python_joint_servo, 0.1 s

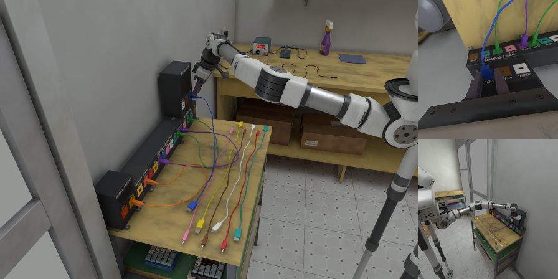R joints -6 103 95 59 -85 -79 -56, 924 -267 169, 39 0 -92, -2 100 -1, 26. Torso joints 592. Base. Camera 525 847 721, 25 -79 -56, -96 -29 -2
arm.servo_j([-0.100, 1.802, 1.663, 1.031, -1.489, -1.371, -0.969])
arm.gripper.move(0.026)
torso.move(0.592)
base.move(0.000, 0.000, 0.000)

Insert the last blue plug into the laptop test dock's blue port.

arm.servo_j([-0.224, 1.851, 1.657, 1.192, -1.508, -1.397, -1.090])
arm.gripper.move(0.030)
torso.move(0.590)
